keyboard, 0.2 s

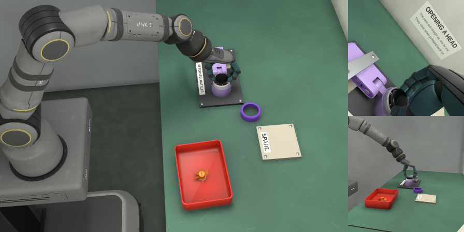R 66 916 802, 3 100 -5, 100 -3 6, 29, tips 13 17 104, 18 59 105, 3 59 105. Camera 979, -5 80 59, 100 7 0

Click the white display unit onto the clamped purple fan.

> x15 thumb -1 -5 2 index 0 3 1
